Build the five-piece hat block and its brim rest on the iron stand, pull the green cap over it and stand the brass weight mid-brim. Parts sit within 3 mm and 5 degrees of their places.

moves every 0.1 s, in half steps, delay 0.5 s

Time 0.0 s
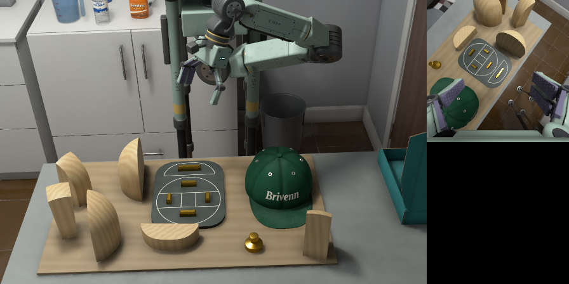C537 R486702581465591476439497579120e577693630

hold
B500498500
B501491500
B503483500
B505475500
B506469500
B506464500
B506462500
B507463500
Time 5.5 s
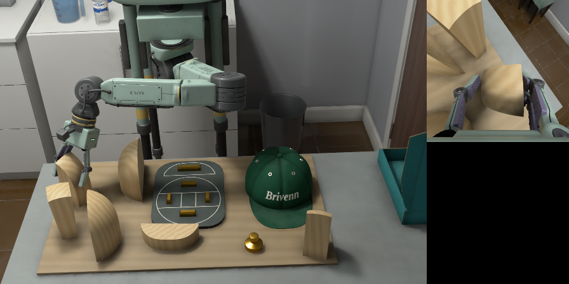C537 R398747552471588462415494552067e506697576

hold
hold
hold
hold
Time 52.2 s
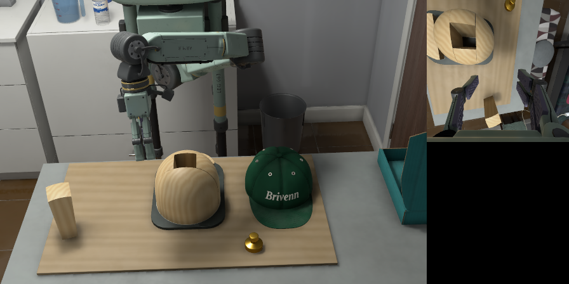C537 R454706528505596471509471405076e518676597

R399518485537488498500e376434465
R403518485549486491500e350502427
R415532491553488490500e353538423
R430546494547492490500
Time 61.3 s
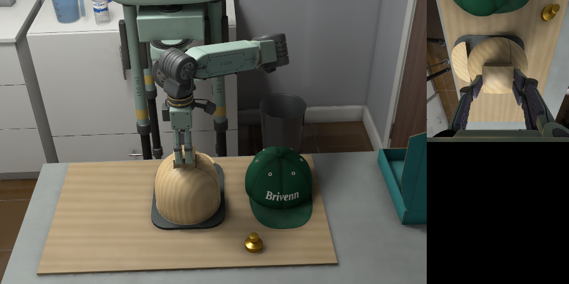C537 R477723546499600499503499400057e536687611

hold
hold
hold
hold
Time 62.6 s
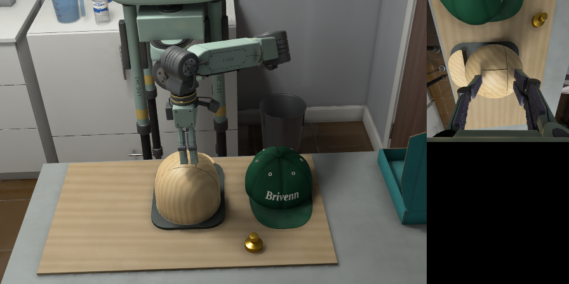C537 R484721545507599488494488401056e538687616

R616536477506544475500
R616536478522544485500
R610536479533544499500
R603538483545542509500
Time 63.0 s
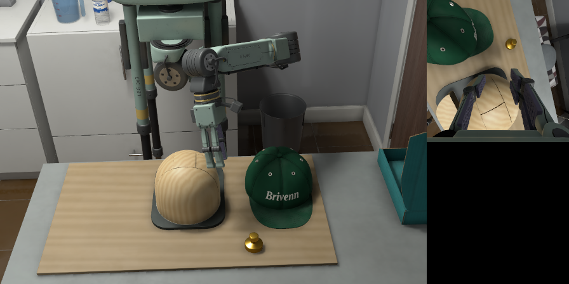C537 R503725540517591462465469412049e546695628

R587542486548538512500
R566552490543532510500
R547562492533524508500e484504441
R533572495524516504500e489504463
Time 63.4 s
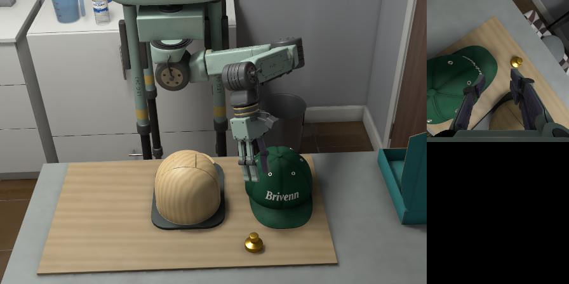C537 R528733535516591463434481427049e551704638

R518572496513508500500e496514482
R506560499e502520495
R502544499
R500520500500500500500
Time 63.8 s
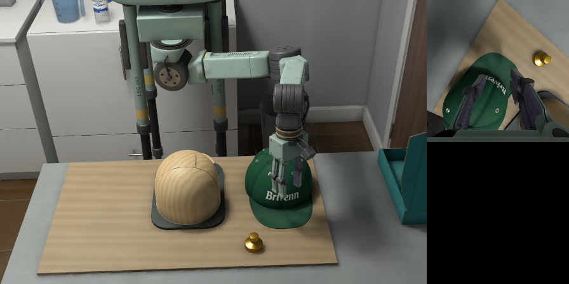C537 R545743533501600491418496443049e549706627

hold
hold
R500510500
R502520499
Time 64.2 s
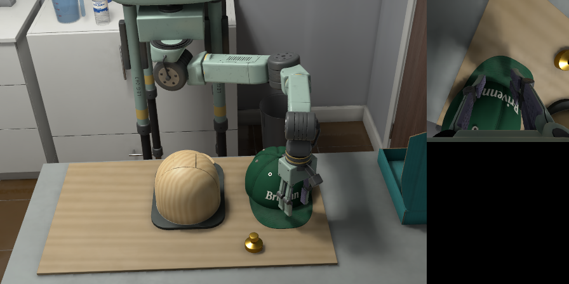C537 R549757532500600500415500447049e547709621

R502524499500498500500
R499518498
R500516500
R500514500
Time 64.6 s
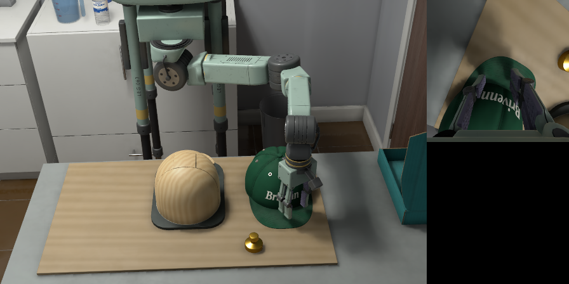C537 R549759532500600500415500448049e548710621

R497514504500506500500
R495514507500510500500
R491514513502518499500
R485514519503524501500
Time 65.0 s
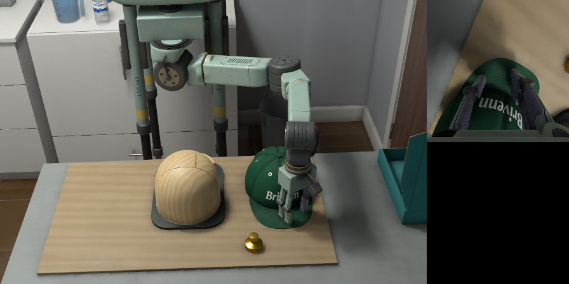C537 R549763532500600500415500447049e548712621

R482514522501528502500
R479514526500534500500
R477512531502540499500
R475512535502542499500
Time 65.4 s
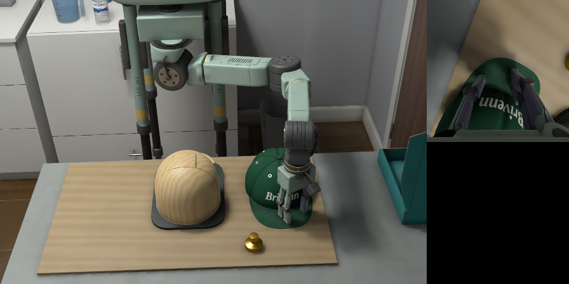C537 R548764532500600499413500451050e548712622

R470512535503542501500
R469512537503542501500
R469512537500542500500
R468512540500542500500
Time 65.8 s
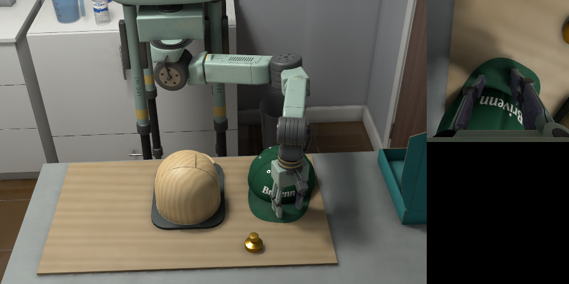C537 R544764537500600499404500472050e549713626

R468512540503542501500
R467512541503544501500
R468512543503544501500
R468512545503542501500
